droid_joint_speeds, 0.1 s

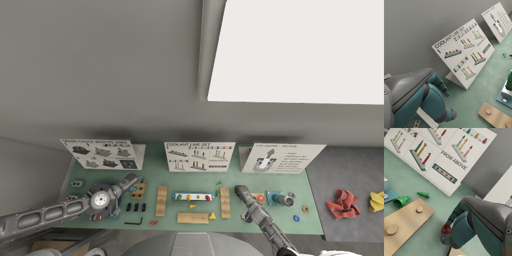R joints -47 28 -11 88 -27 0 50, 131 -306 841, -1 7 -100, 98 17 0, 9, tips 15 30 124, 15 64 125, 7 44 72, -10 41 64. L joints 35 87 -112 123 123 18 -58, 187 293 1025, -11 -18 -98, -88 47 1, 18, tips 15 -23 124, 15 -70 126, 6 -43 74, -10 -41 66. Torso joints 679. Base. Head 0 69. Camera 216 0 1817, 36 0 -93, 0 -100 0

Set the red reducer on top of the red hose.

[-0.42, -0.21, 0.14, 0.72, -0.54, -0.57, -0.35, 1.00, 0.000, 0.000, 0.000, 0.000, 0.000, 0.000, 0.000, 0.001, -0.012, 0.000, 0.001, -0.017, 0.01, 0.01, 0.00, 0.02, 0.03, -0.01, -0.03, 0.81, 0.000, 0.000, 0.000, 0.000, 0.000, 0.000, 0.000, 0.000, 0.000, 0.000, 0.000, 0.000, -0.005, 0.000, 0.000, 0.00, 0.00, 0.00]
